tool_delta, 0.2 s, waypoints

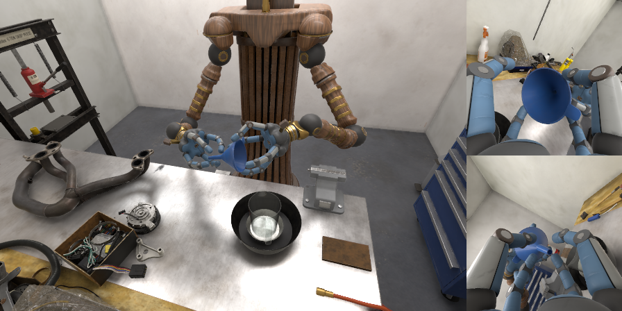R -110 547 654, 65 -9 -76, 27 95 12, 50, tips 0 -35 178, 35 0 179, 0 35 179, -35 0 179. L -9 520 626, -92 11 -39, -21 -95 22, 108, tips 0 61 178, 89 0 179, 0 -66 180, -89 0 179. Camera 856, -4 64 77, 100 7 0

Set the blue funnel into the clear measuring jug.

R515499477500500500525t500486501i514500500m500514500r487500501 L516498481500500500486t500492498i500500500m500511499r500500500
